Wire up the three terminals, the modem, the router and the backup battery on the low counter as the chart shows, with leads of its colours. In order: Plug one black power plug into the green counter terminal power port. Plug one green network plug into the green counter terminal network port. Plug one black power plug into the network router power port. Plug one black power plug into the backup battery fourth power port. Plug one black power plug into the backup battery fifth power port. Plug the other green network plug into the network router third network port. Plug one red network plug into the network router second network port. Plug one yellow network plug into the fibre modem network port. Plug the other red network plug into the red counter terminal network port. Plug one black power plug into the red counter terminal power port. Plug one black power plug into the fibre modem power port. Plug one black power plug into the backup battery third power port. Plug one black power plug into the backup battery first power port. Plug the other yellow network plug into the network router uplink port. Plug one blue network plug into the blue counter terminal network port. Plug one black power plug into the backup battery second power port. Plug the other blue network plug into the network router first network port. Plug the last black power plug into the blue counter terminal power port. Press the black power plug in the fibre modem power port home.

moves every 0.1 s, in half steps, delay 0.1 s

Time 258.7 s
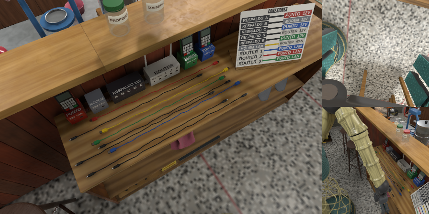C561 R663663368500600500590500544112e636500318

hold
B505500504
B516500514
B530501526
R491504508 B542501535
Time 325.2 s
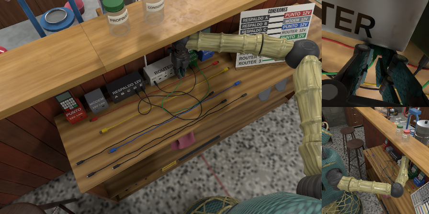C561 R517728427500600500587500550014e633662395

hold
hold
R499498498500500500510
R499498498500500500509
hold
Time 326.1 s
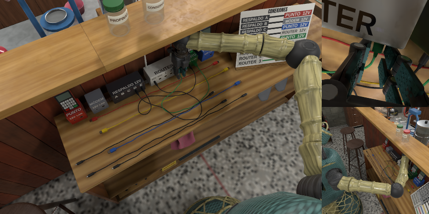C561 R517726426500600500587501550023e634662395

R555486445500522500519e562498489
R578486439500536500500e589502480
R591480437501548498500e597496474
R593474444499558498500e594494471
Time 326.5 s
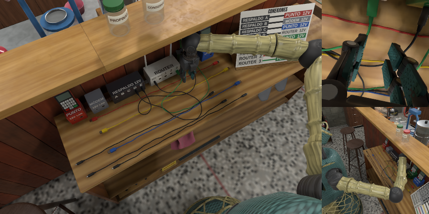C561 R529722417499600500594501535043e648660392

R592470456498566499500e593494467
R595474480498568499500e590498464
R599482504498568499500e586502461
R589496538498568499500e566504467
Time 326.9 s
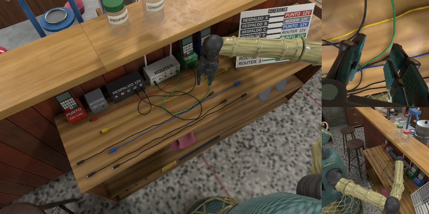C561 R550716408499600501599501488042e669659385

R572510569499566498500e542510479
R540522591499566498500e509512496
R515532600500564500500
R504532599501554498500
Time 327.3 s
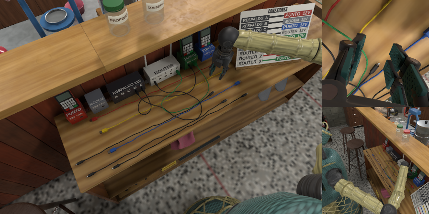C561 R565717421500600500581500441042e678661380

R502526592501544498500
R502516578502532501500
R501512563502520501500
R502508544502512499500
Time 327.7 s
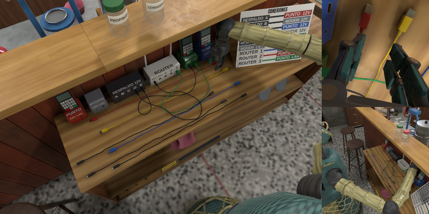C561 R566723441500600499556499417042e672661384

R500504529502506499500e488506505
R498500514e495510503
Re500502500
R498500499502500501500
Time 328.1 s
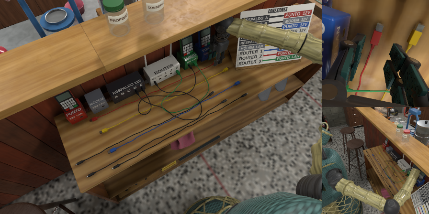C561 R566725448500600499551499414042e669662385

hold
R498500499500502500481
R498510499500504500500
R498524501500504500500
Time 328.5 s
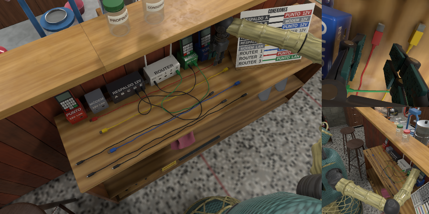C561 R566725449500600500550500414040e669662385

R498532501502504501500
R498534501502504501500
R498528499
R498518499
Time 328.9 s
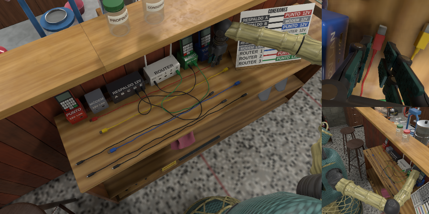C561 R566732449500600500548500412023e668663386

R498508499
hold
hold
R501498498500500500477
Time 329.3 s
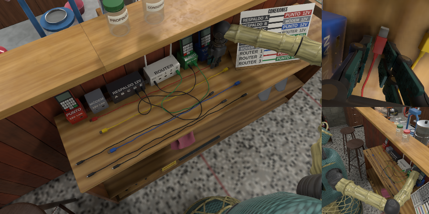C561 R565734449500600500548500412023e668664386

Re500506500
hold
hold
hold
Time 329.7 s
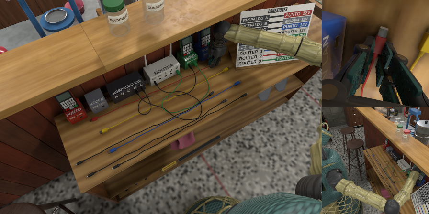C561 R566734449500600500548500412014e668665386

hold
R499480496
R499462489500496500500
R503450461500486500500
R506450431500476500500
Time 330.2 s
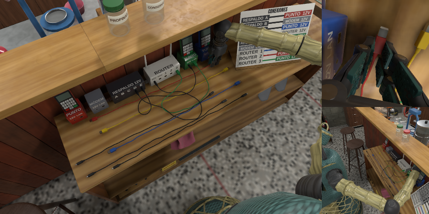C561 R566730448500600500549500413014e669663385

R500452406498460499500e539492480
R491458389498446499500e530496484
R480462384498438499500e522496488
R468466387498434499500e503490497
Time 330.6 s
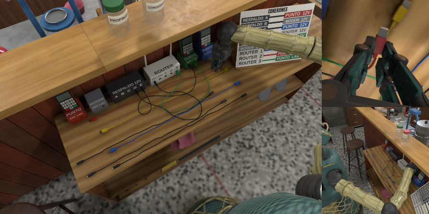C561 R566720429499600501572501430014e677661381

R444476400496430499500e473488513
R420488418496430499500e444490527
R402502449498430499500e423490536
R395514476500430500500e407494540
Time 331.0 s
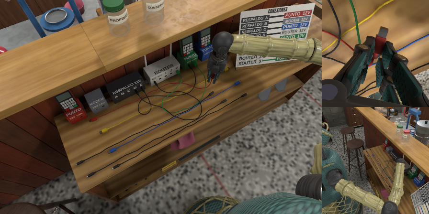C561 R555715408500600500597500475014e673659383

R397524503500432500500e401502538
R402530521499434502500e403504532
R409532532499442502500e411508526
R417530536501452502500e417514522
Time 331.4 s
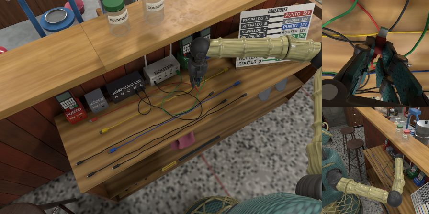C561 R533720407501600500596499526014e652658391

R432528534501468502500
R447524532502484501500
R463518527
R478512519
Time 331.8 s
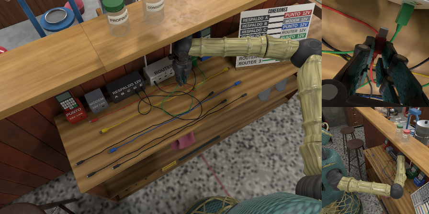C561 R517726414501600499586500550014e636660395

R491506510
hold
hold
R490498505502500501500e496490501
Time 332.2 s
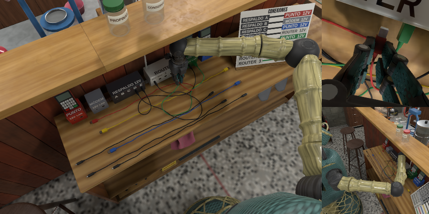C561 R514727417500600500586500550014e632660395

R483498510504498501500
R484500512504498501500
R490502514
R491498516
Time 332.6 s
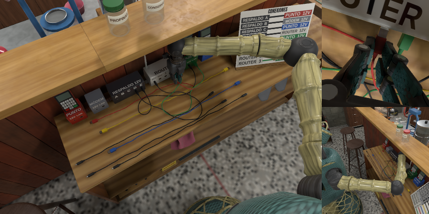C561 R511728419500600502586499551014e630659396

R489498516
R489498518
R489498518
hold
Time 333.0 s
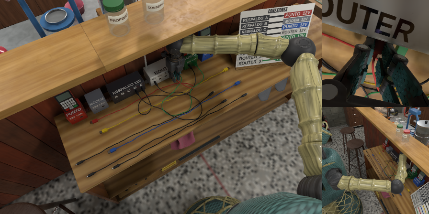C561 R510727421500600501586499551014e627659396

hold
hold
R499500504
R501500498
R501500496e506504500
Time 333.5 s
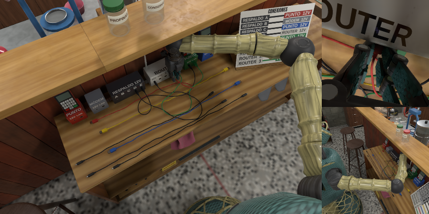C561 R510727422500600501586499551014e627659396

Re506508500
hold
hold
hold
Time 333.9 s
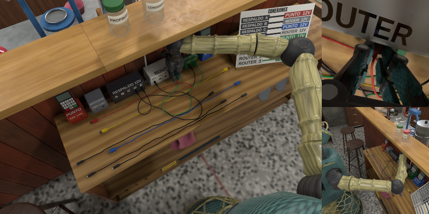C561 R510727422500600502586499551014e627659396

R499498498500500500510
R499498498500500500509
hold
R500500500
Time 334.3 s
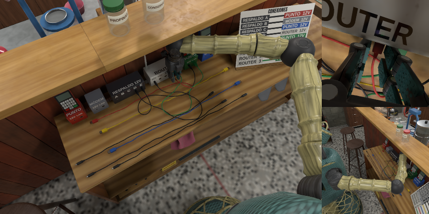C561 R510727422500600502586499551023e627659396

hold
hold
R502490494
R503474488500498500500
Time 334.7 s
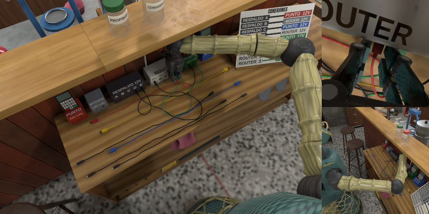C561 R510727422500600502586499551023e628659396

R508468465498492499500
R514480431498484499500e524492497
R511488403498476499519e524496497
R498484385496468499500e509494498
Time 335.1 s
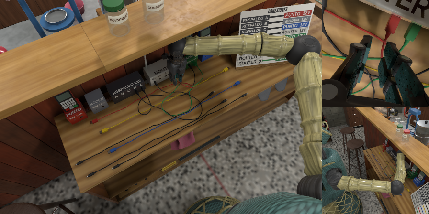C561 R512722411500600502581499558023e631657395

R481474380496462499500e489492501
R466470382498458499500e466486503
R447472389498456499500e441482504
R425480399498454499500e413488504
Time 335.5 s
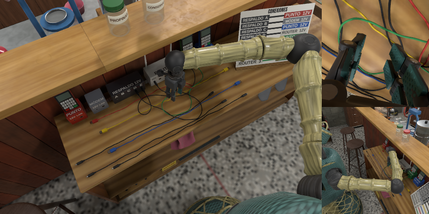C561 R507717386499600501561500579042e629655395

R407490412498454499500e393494502
R397496426498456499500e382496497
R392498433500458500500e382494491
R389498437500458500500e379502486
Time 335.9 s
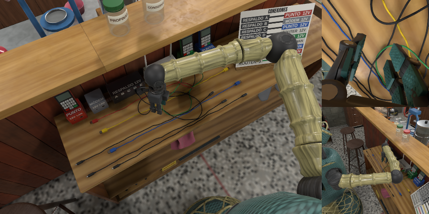C561 R487715367500600500531500595042e607652395

R389498438499458502500e381504480
R388502440499458502500e383504474
R388510449499456502500e386510469
R382518463501456502500e386516463
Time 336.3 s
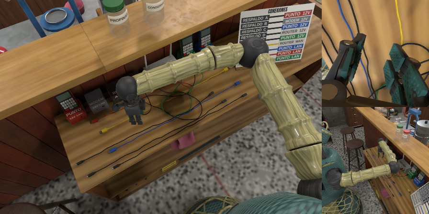C561 R462715354501600500498500600042e581653391

R385526481501458502500e391520458
R393528496501462502500e405524460
R409528505501468502500e419522462
R425526507501474502500e437520467
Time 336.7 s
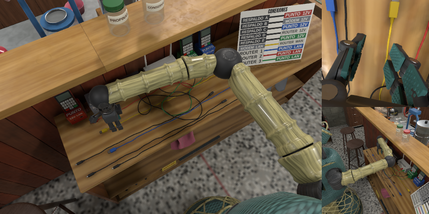C561 R438721350501600500468501595042e557657382

R444520507501480502500
R461510505501486502500
R479508502
R491504502501498502500
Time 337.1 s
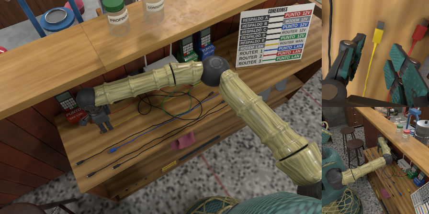C561 R427724351501600500455500589042e545660375

hold
hold
hold
hold
hold
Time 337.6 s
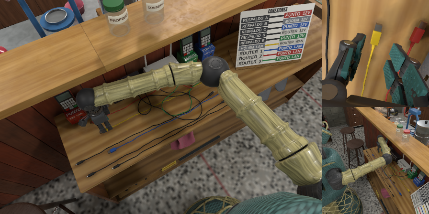C561 R426725351500600500455500589042e544660375

R501500502
hold
hold
hold
R501512498500498500481
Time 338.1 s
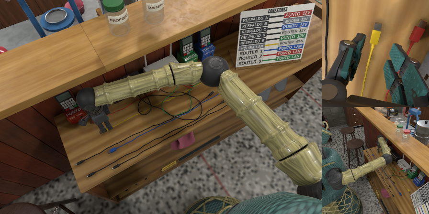C561 R426725351500600500455499589042e545660375

R503524497498494499500
R504534495498494499500e501524502
R501534496500496500500e500524500
R499528498e498516499
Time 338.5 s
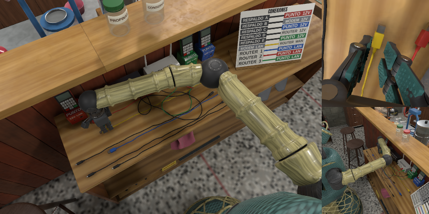C561 R427730351500600500452500588023e545663375

R501520498e496510499
Re499502502
R501506498
hold
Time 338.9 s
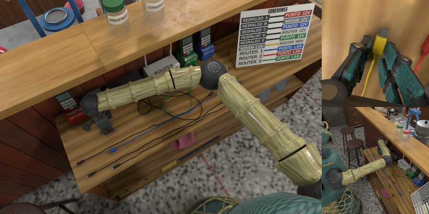C561 R427734350500600500451500587023e544666375

hold
hold
R502498501500500500477
hold
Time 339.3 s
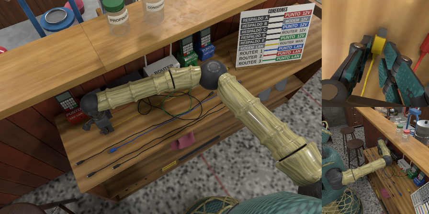C561 R427734350500600500451500587023e544666375

hold
hold
hold
hold
hold
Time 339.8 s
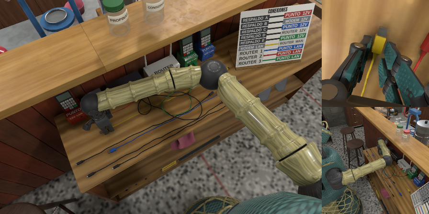C561 R427734350500600500451500587018e545666375

hold
hold
hold
R500480500500502500500
R500464500500508500500
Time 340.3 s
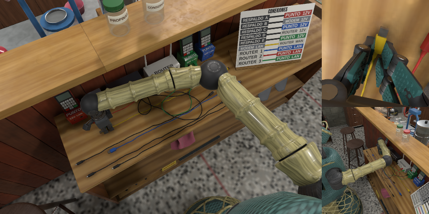C561 R427734350500600500452500587014e545666375

R502464501500526500500e504480501
R505478504500544500500e505492504
R506486508500558500500e507492504
R506488508500566500500e507488504
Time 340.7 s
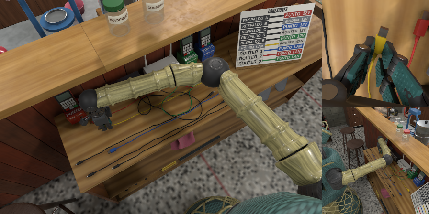C561 R428727351500600500474500597014e545662376

R508494507501568498500e507498504
R507490510500568500500e509490505
R508496509500568500500e507490504
R506490508500570500500e507492504
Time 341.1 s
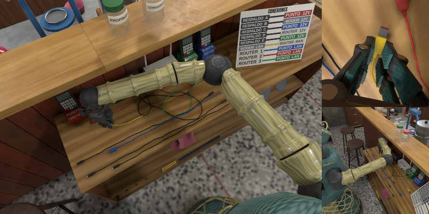C561 R429726353500600500526500596014e547660376

R507490506500570500500e505490504
R506496508501568498500e506492502
R504496516500562500500e503498503
R500498523500554500500e501502502
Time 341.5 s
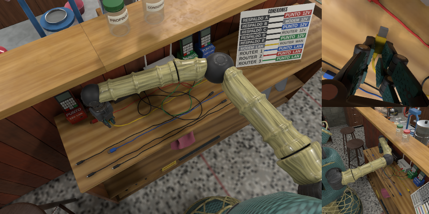C561 R430724355500600500571500570014e549658377

R493508538500538500500e498504499
R486518548500520500500e493510496
R488516542500508500500e495510496
R492510529502502501500e495504496
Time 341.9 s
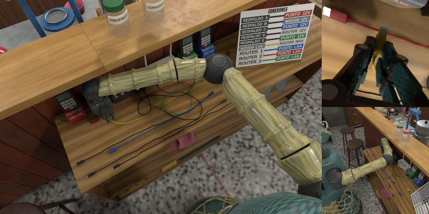C561 R428726364500600499586500551014e548659377

R496504513e498506499
Re502500501
hold
hold
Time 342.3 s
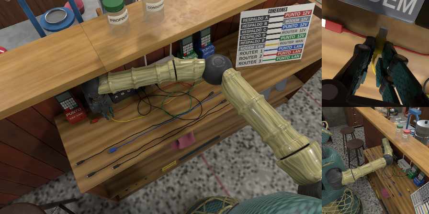C561 R428727367500600500586500551014e548660377

hold
R500500500
R495500503
R488500507
R484500512499500502500
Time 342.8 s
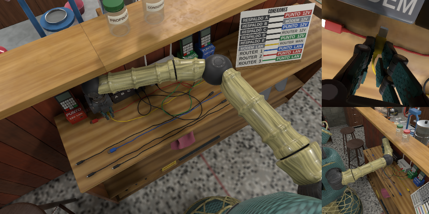C561 R427727367500600500586500551014e547660377

R485500514
R489498516
R490500514502500501500
R491500516e495506496
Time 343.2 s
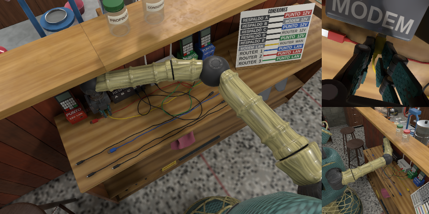C561 R424727370499600499586501551014e545660375

R491500518e495506496
R491500518e497502497
Re496502499
hold
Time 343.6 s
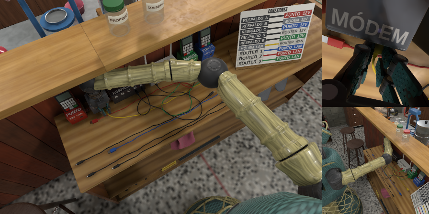C561 R423727372500600499586500551014e543661374

hold
hold
R499500504
R502500499
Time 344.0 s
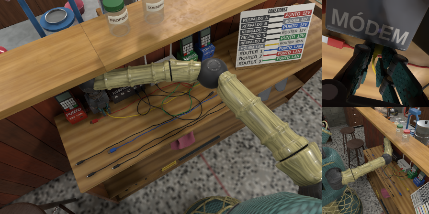C561 R423727372500600500586500551014e543661374

R503500497
hold
hold
R501498498498500499510
R501498498498500499509
